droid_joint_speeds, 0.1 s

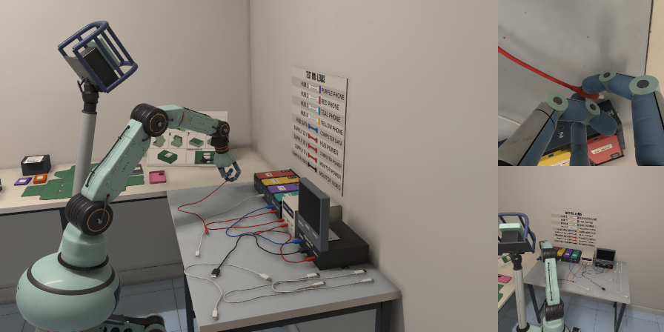R joints -34 24 77 -6 54 -6, 519 343 58, 18 16 -97, 73 64 25, 19, tips 0 28 102, 12 3 134, -12 3 134. Torso joints 74. Base. Camera 170 -1496 710, 22 93 -30, 97 -24 -2

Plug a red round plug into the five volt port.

[0.11, -0.60, 0.43, 0.04, 0.18, 0.04, 0.97, 0.000, 0.000, 0.000, 0.000, 0.000, 0.000, 0.000, 0.000, 0.000, 0.000, 0.000, 0.000, 0.00]
